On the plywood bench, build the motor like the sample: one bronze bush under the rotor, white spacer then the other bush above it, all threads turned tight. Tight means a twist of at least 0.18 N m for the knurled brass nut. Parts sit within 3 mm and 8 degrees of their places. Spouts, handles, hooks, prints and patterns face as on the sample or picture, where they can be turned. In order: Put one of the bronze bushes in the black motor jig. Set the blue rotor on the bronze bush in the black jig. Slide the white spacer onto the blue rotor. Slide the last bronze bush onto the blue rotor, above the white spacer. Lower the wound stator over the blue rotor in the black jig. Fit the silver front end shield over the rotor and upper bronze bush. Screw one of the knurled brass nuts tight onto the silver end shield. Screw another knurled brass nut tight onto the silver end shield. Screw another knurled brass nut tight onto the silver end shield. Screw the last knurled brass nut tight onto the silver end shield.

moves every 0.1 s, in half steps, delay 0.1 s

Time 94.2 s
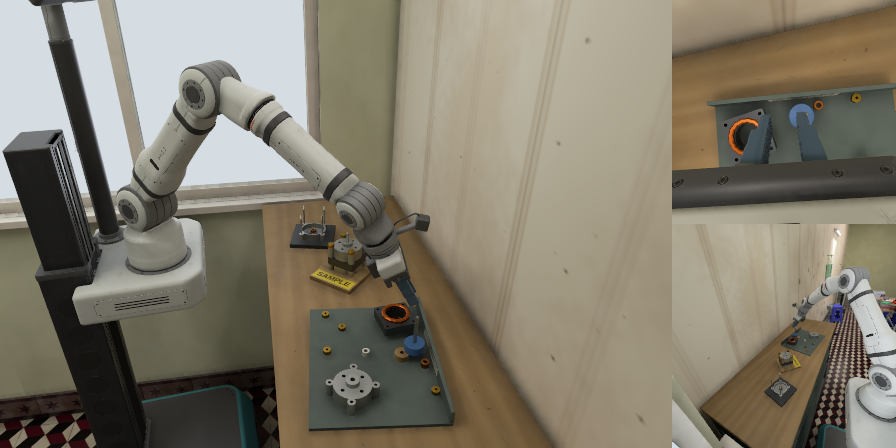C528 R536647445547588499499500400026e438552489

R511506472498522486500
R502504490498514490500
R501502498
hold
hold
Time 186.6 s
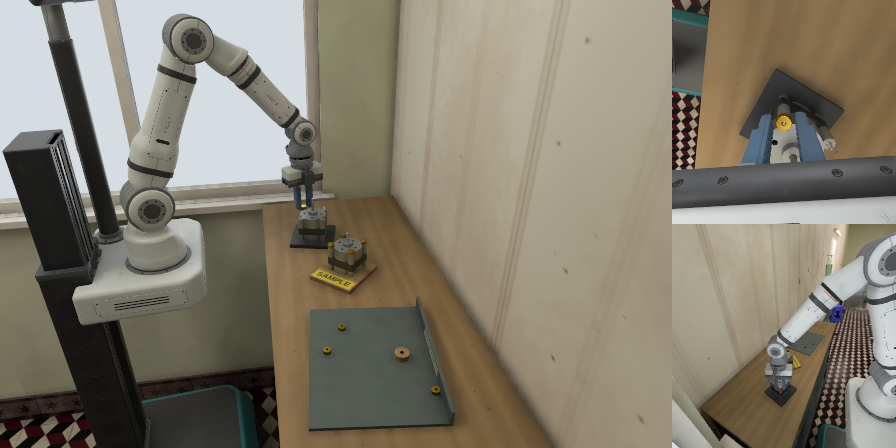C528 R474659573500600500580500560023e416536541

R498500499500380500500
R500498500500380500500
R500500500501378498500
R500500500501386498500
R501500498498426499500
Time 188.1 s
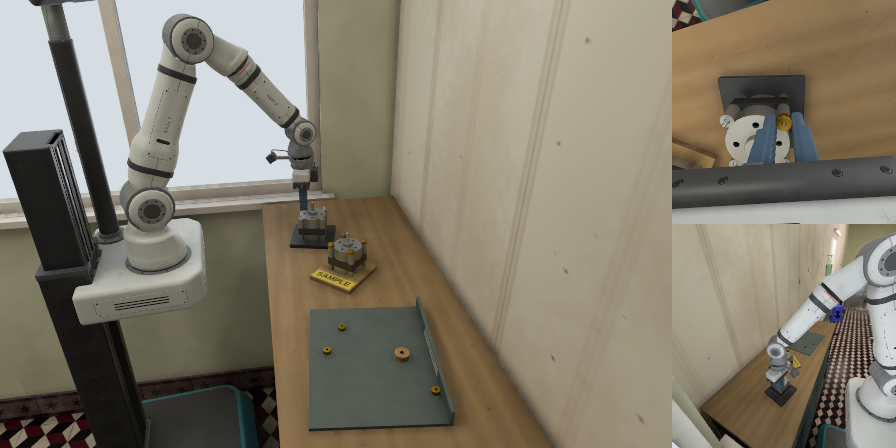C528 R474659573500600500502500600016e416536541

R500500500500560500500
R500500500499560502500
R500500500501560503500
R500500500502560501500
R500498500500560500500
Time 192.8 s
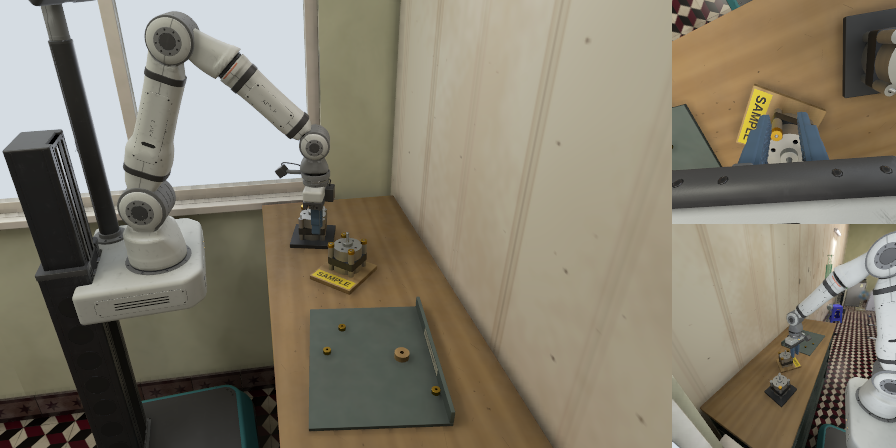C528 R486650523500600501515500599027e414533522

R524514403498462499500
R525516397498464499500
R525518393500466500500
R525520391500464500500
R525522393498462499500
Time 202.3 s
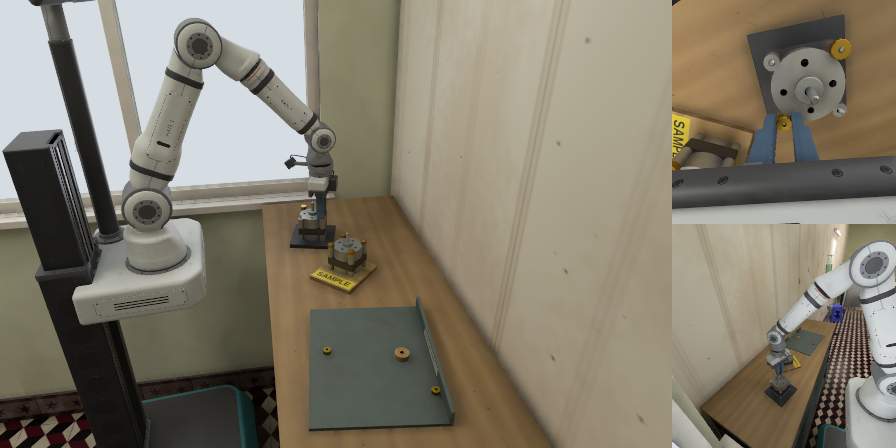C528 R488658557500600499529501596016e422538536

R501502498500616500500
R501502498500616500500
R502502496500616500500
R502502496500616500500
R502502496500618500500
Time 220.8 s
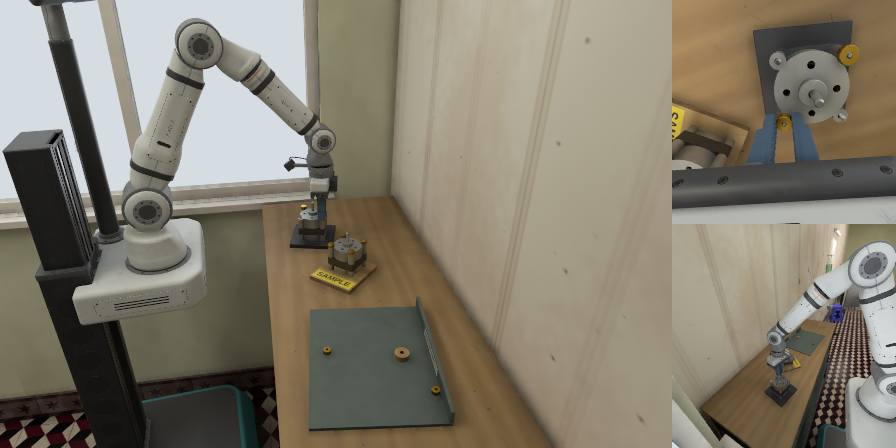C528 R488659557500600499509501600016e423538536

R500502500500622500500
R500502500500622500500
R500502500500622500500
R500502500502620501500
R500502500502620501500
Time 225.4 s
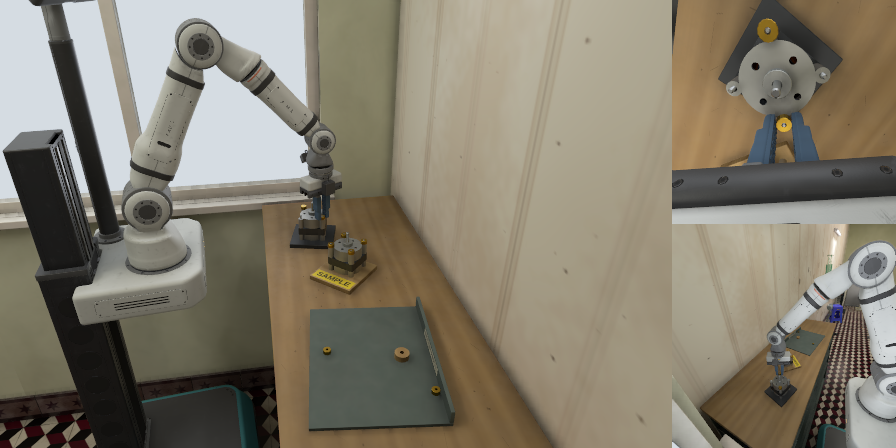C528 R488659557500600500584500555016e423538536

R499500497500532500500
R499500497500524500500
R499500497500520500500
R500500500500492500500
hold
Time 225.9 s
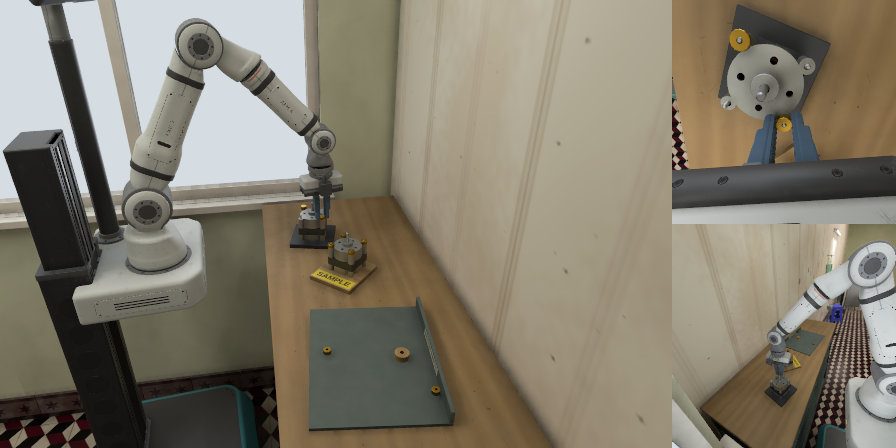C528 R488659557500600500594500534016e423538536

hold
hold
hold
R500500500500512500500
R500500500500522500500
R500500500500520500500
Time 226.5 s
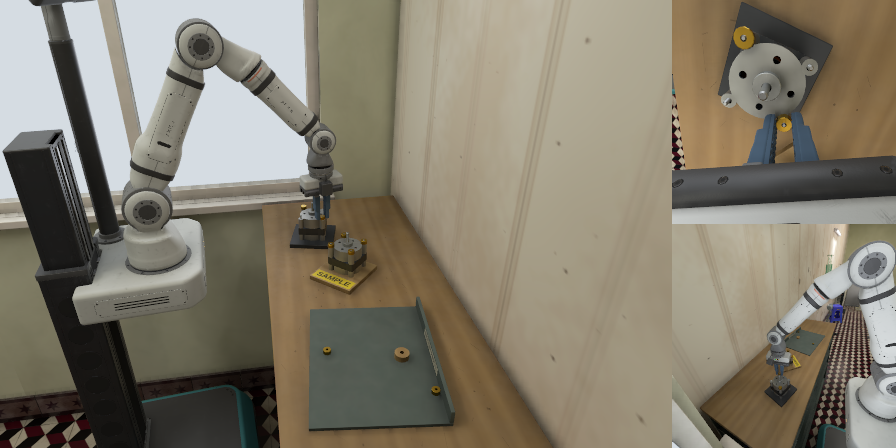C528 R488659557500600500592500538015e423538536

hold
hold
R500500500500502500512
hold
hold
hold
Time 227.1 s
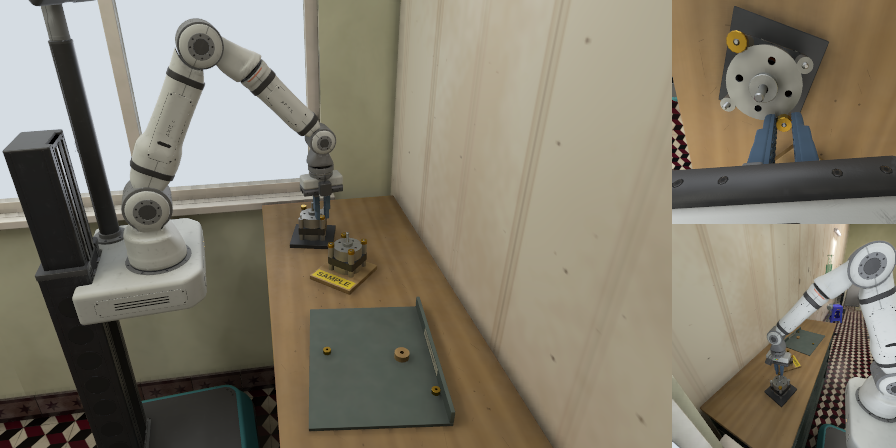C528 R488659557500600500595500531019e423538536

R498496499
R498486499500498500500
R499476497500494500500
R501472494501482498500
R501476487500468500500
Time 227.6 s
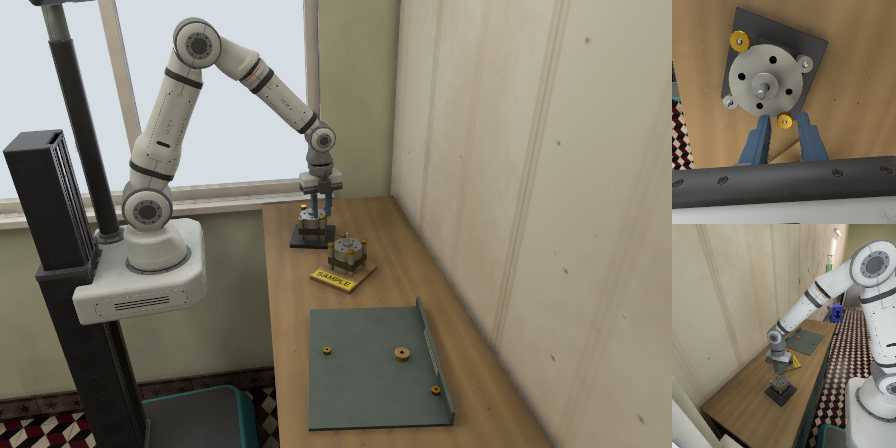C528 R488657557500600500595500532027e421537535

R501480478500460500500
R501482468500460500500
R501486454500460500500
R502490442500460500500
R504494429498460499500
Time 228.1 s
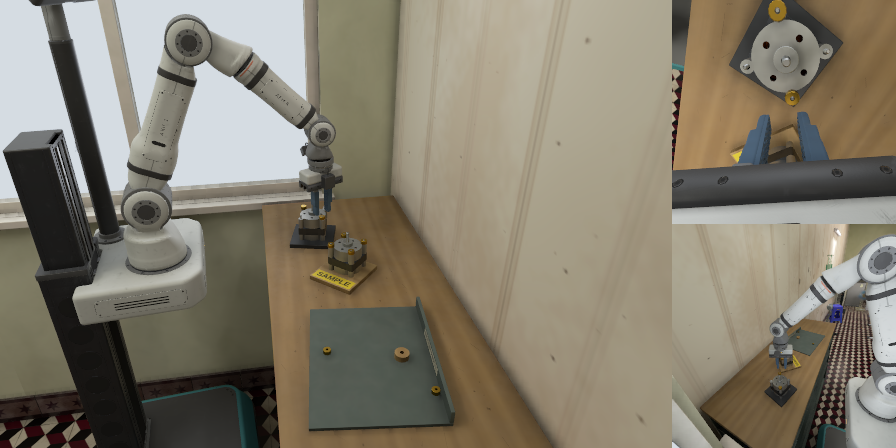C528 R488652552500600501582500557027e418535532

R503494420498460499500
R505498408498460499500
R504502399500460500500
R505506388500462500500
R504506385498462499500
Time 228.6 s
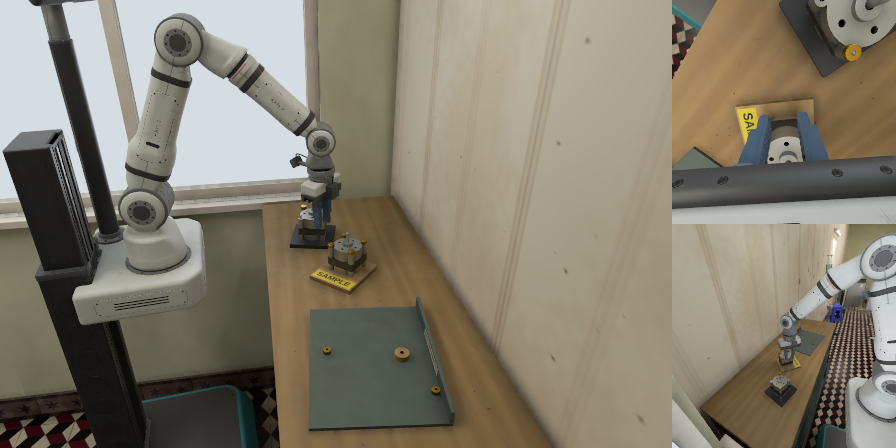C528 R489651529500600501555500583027e417534525

R505508388498464499500
R506508395498464499500
R505510401498464499500
R504508405498462499500
R504508405498462499500
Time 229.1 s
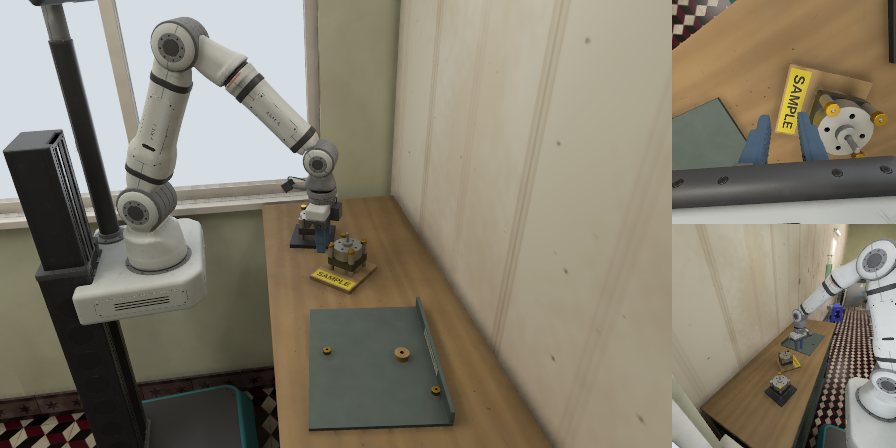C528 R490653503500600501526499596027e419535515

R504510399498462499500
R505512392498464499500
R505514388497464501500
R505516388497462501500
R505518392498460499500
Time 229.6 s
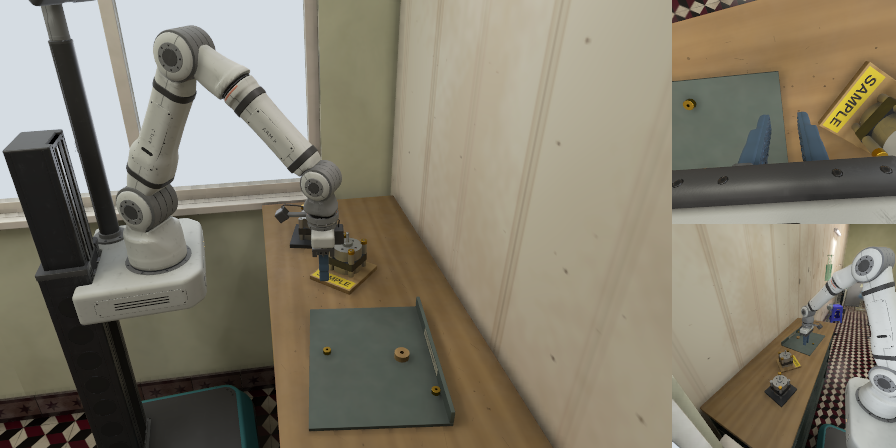C528 R490655480500600501498499600027e424539505

R504520403500460500500
R503520411498460499500
R503522425498460499500
R504524434498460499500
R502526446498460499500
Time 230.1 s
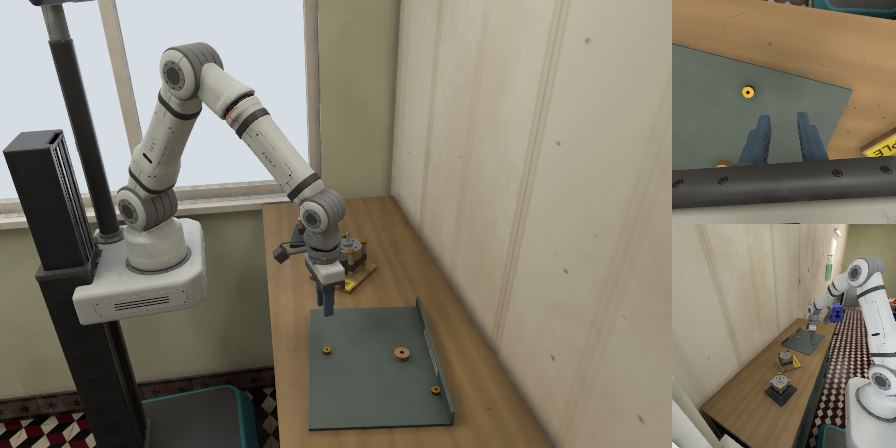C528 R491660455500600501464499593027e429545493

R503526455498460499500
R500526467500460500500
R500526476500460500500
R501524487498468499500
R500520496498476499500
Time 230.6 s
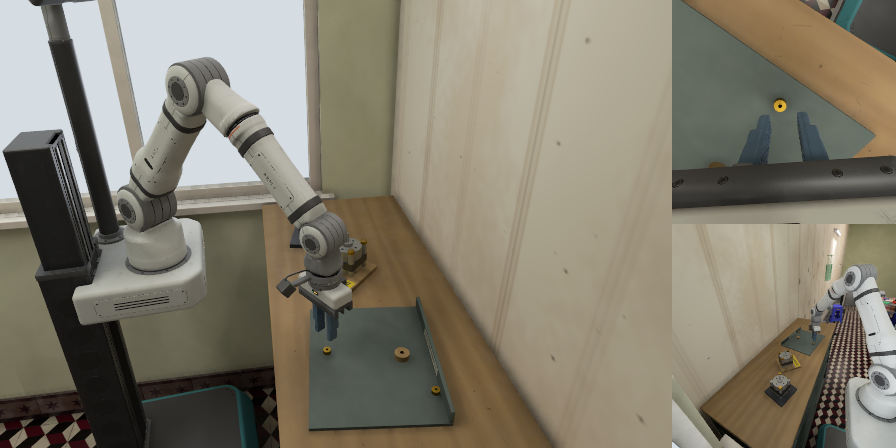C528 R491667443500600501434499575027e433550485

R500510500
R500504500500496500500
hold
hold
hold
R500508500
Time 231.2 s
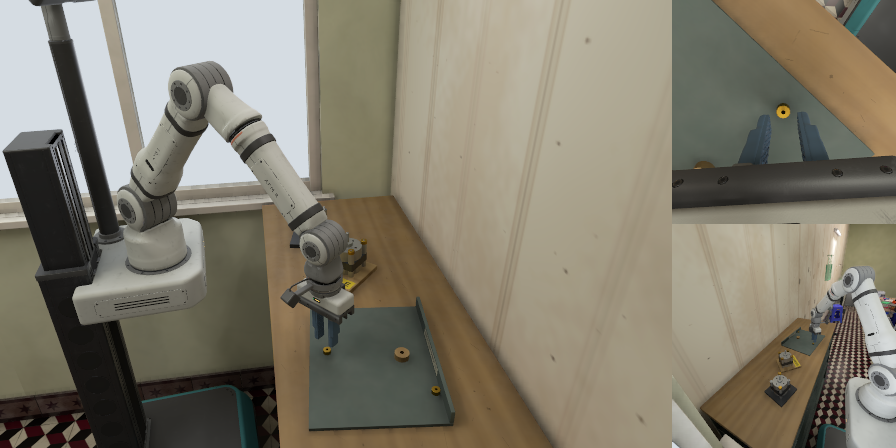C528 R492670442500600500424500565027e435552484

R500516500
R498528499
R499532497
R500528500
R502518501
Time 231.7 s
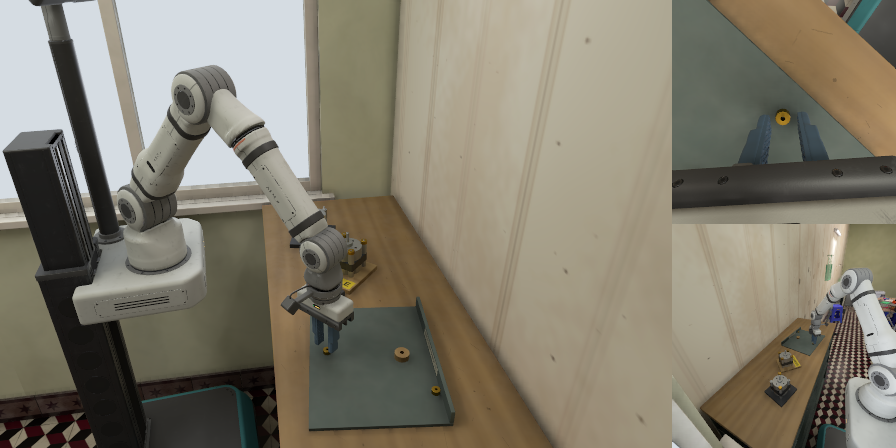C528 R491675442500600500424500565027e436554483

R500508500
hold
hold
R500500500500500500473
hold
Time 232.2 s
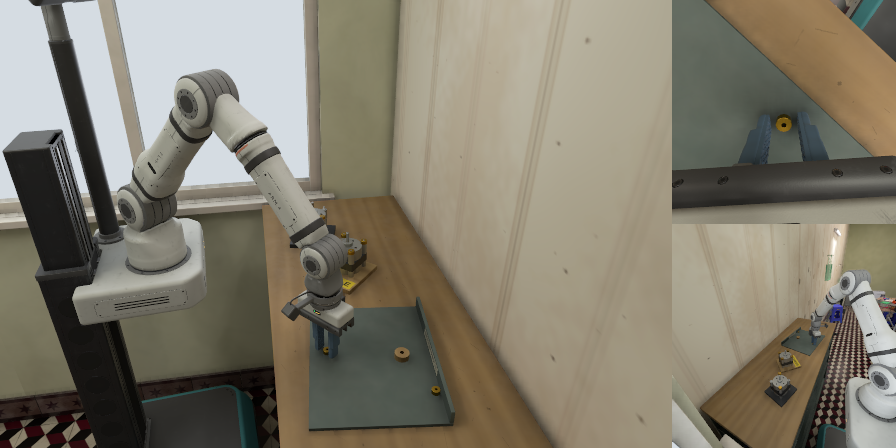C528 R491677442500600500424500565027e438555482

hold
hold
hold
hold
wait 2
R498492504500488500500
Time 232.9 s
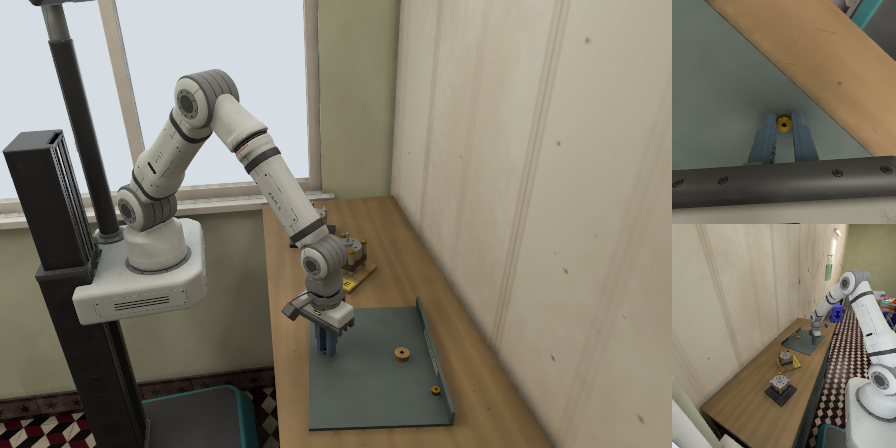C528 R492677442500600500424500565016e438555482

R499486508500478500500
R497480516500468500500
R494480528500462500500
R492476542500460500500
R490476557500460500500
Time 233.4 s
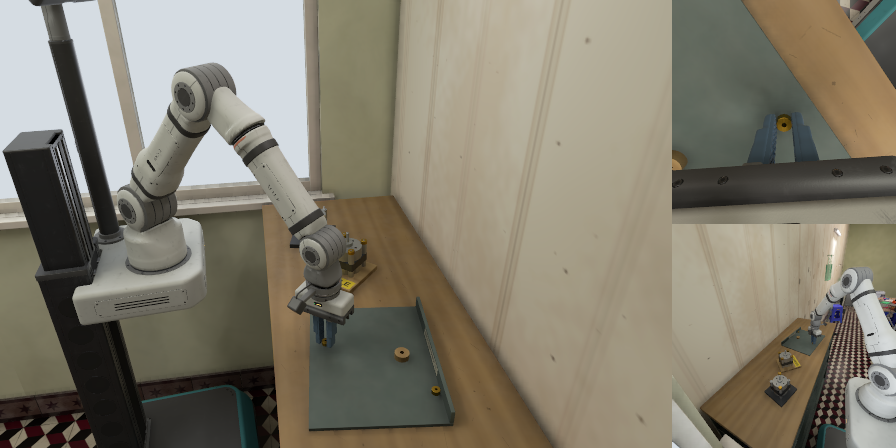C528 R491674446500600500411500546016e436552485

R488476574500460500500
R485476586500460500500
R483474600500460500500
R482474608500460500500
R479476614500464500500
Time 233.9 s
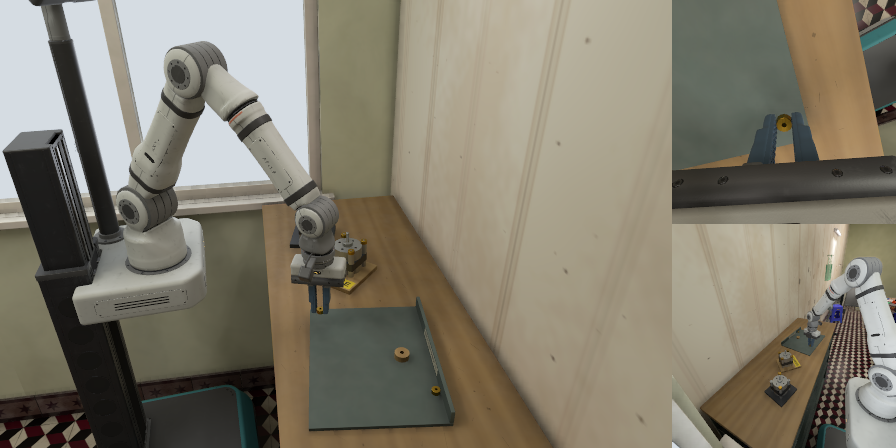C528 R488667467500600500401500513016e430544496

R479478614502466501500
R481480610502468501500
R483480606502466501500
R484482603500464500500
R484482598502462501500
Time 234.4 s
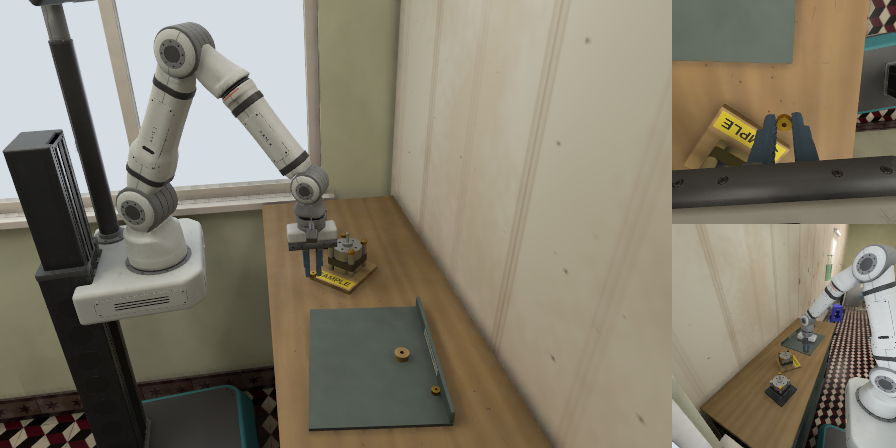C528 R483662494500600500402500483016e422537510

R484484598502462501500
R483484600502464501500
R482482608501468498500
R479482614502470501500
R479480614502468501500
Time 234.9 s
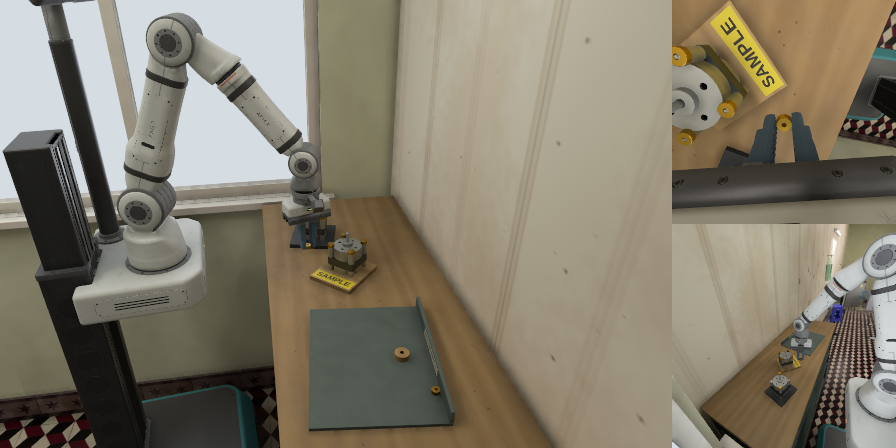C528 R479658520500600499411500454016e415534521

R479482614502466501500
R481484610502462501500
R482488604502460501500
R486492588502460501500
R488494574503460499500
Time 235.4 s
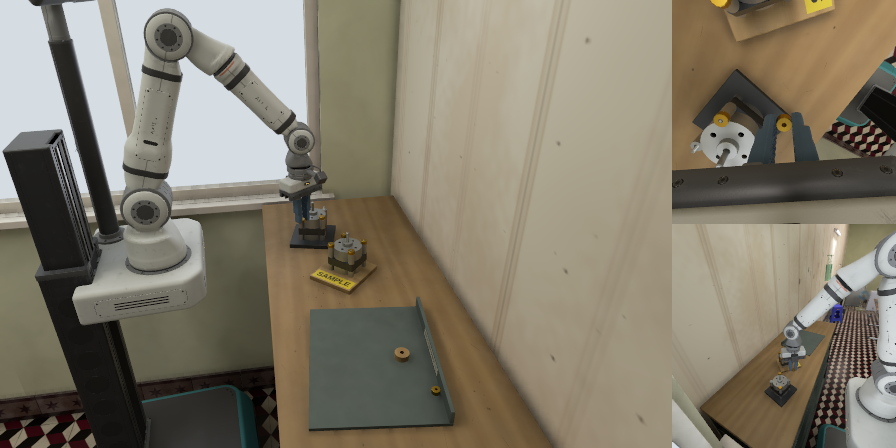C528 R475654546500600499431499428016e410532529

R492496556501460498500
R494500541500460500500
R496504524500466500500
R497506512502474501500
R499504502502484501500
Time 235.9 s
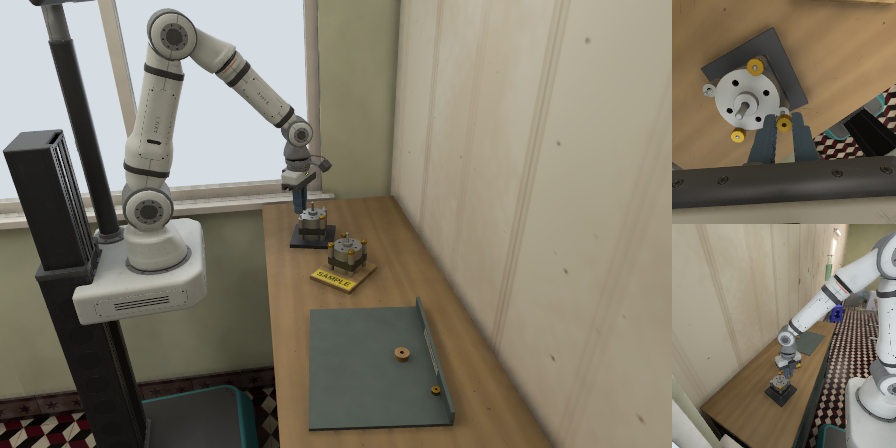C528 R473654558500600500457500410016e409532533

R500500500500494500500
hold
hold
hold
R501504498
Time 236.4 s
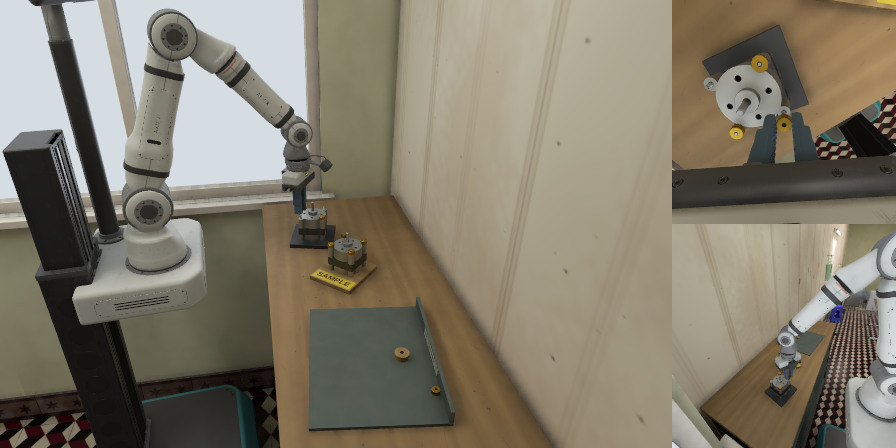C528 R473655558500600500462500408016e410533533

R501508498
R501510498
R500508500500502500500
R500506500500516500500
R500506500500532500500
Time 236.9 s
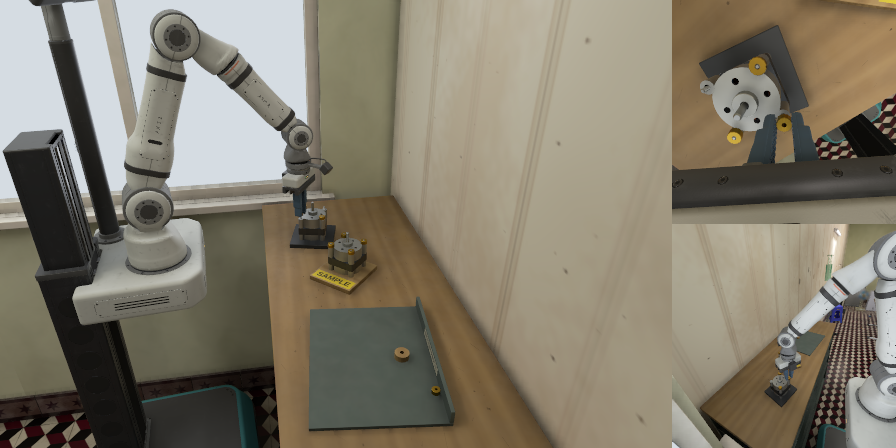C528 R473656558500600500461500408016e411533534

R500508500500542500500
R498512499500544500500
R498512499500542500500
R498510499499540502500
R499506497499526502500
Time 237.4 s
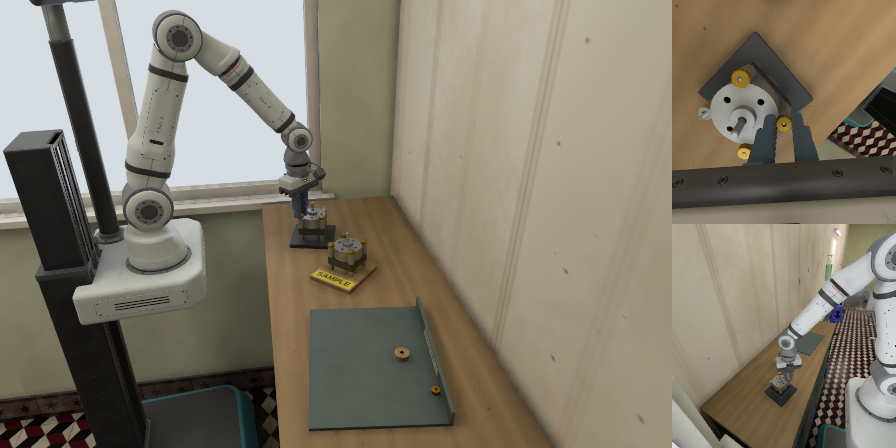C528 R473658558501600500431500427015e412533534

hold
hold
R499506497500544500500
R499504497499590502500
R499504497499616502500
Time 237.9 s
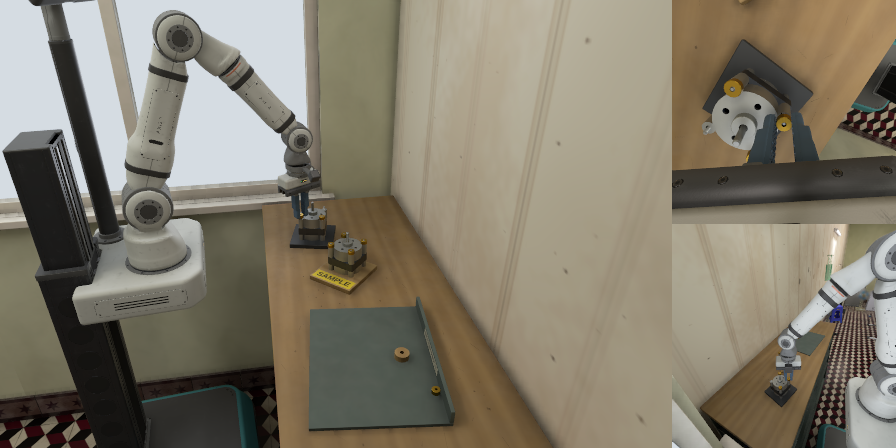C528 R473658558500600500415500448015e412533534

R498504499499618502500
R498504499500618500500
R498502499502618501500
R498502499502618501500
R498502499501618503500
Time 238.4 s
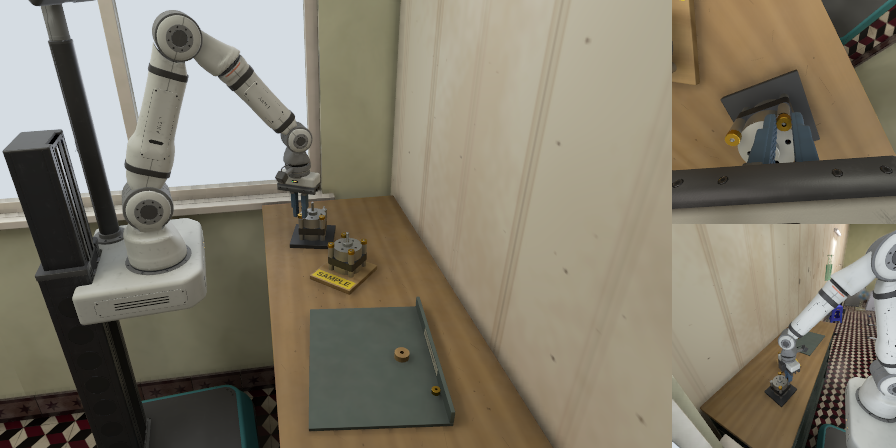C528 R473658558500600500410500544015e412533534

R498502499501618503500
R498502499501618503500
R498502499499618502500
R498502499501618503500
R499502497501618503500
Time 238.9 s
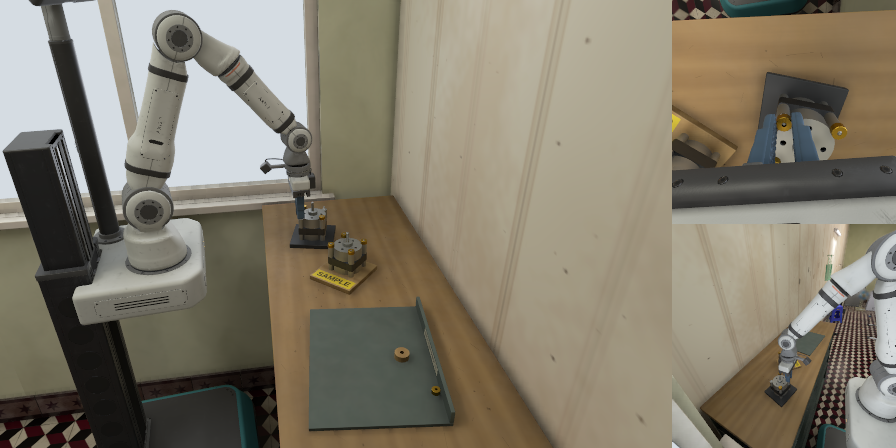C528 R473658558500600500490500599015e412533534

R499502497502618501500
R499502497500618500500
R499502497499618502500
R499502497501618503500
R499502497501618503500
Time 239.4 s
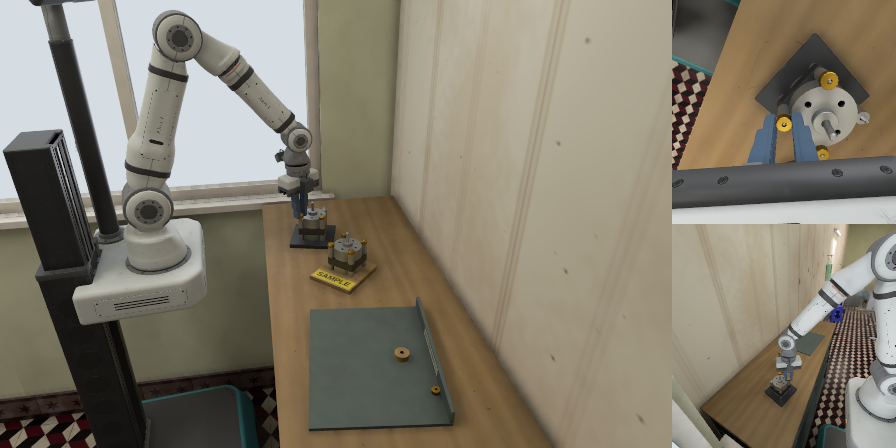C528 R473658558500600500579500561015e412533534

R499502497500618500500
R499502497499618502500
R499502497499618502500
R499502497499620502500
R499502497499618502500
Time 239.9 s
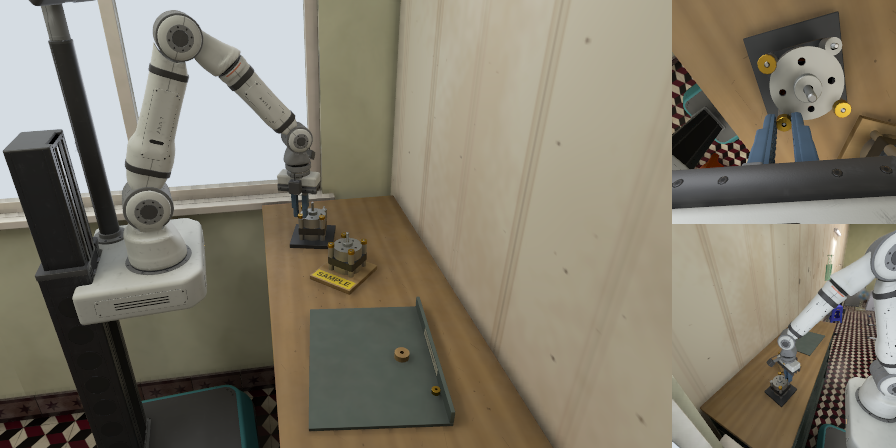C528 R473658558500600500594500465015e412533534

R499502497499606502510
R499502497499550502508
R499502497500484500500
R499500497500426500500
R498498499500394500500
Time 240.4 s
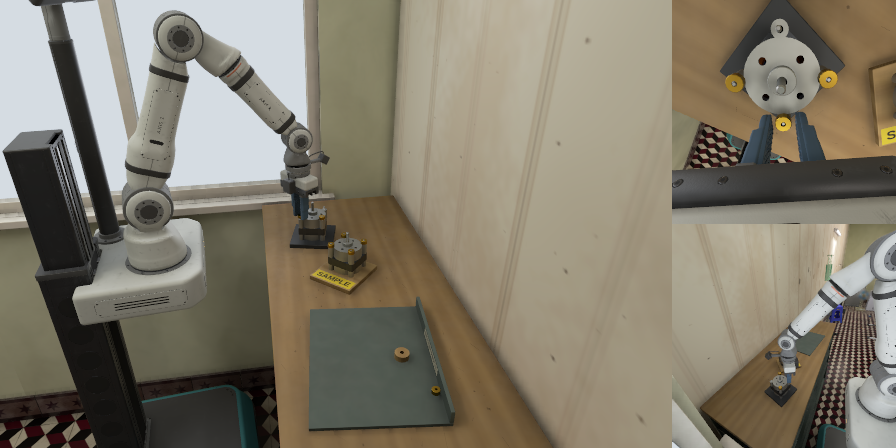C528 R473659558501600500572499430023e412534534

R498500499500380500500
R500500500500378500500
R500500500500378500500
R500500500500378500500
R500500500498380499500
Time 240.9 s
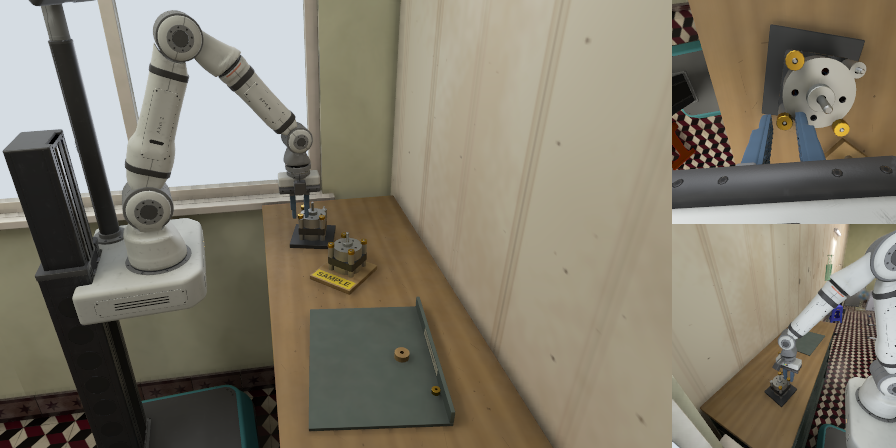C528 R473659558500600500597500525023e412533534

R500500500499380497500
R500498500501378498500
R500500500500378500500
R500500500500378500500
R500500500498378499500
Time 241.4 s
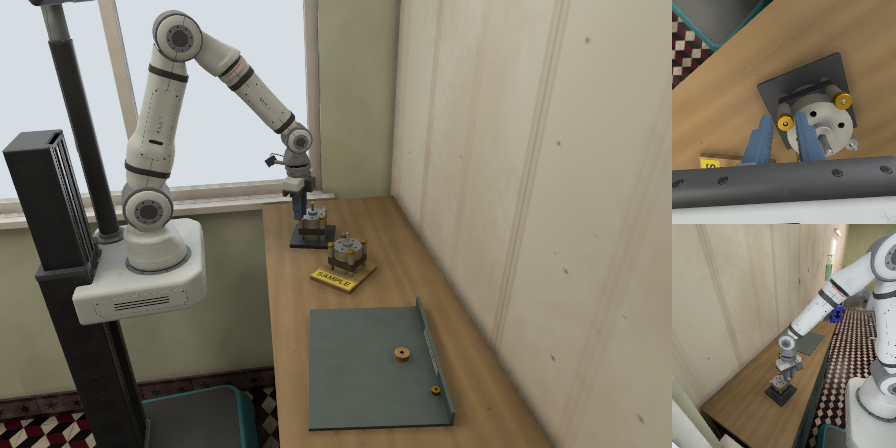C528 R473659558500600500527500596023e412533534

R498498499498378499500
R498500499498378499500
R500500500500378500500
R500500500500380500500
R500500500500380500500
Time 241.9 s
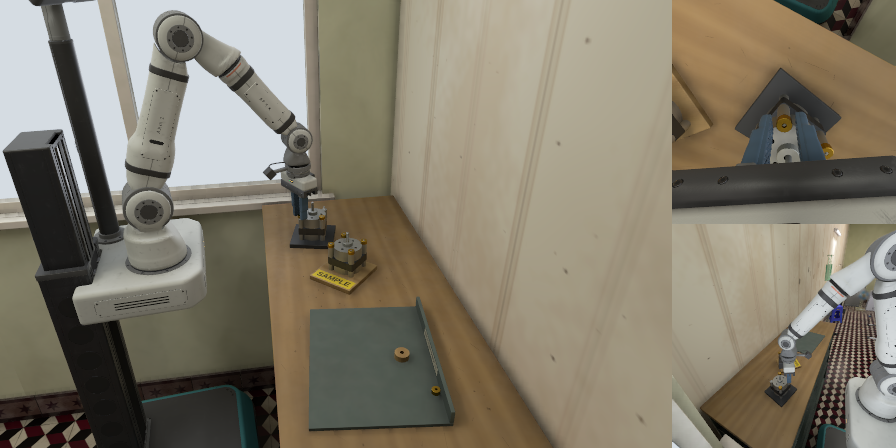C528 R473659558500600500430500572023e412533534

R500500500500378500500
R500500500500378500500
R500500500501378498500
R500500500501378498500
R500498500499378497500
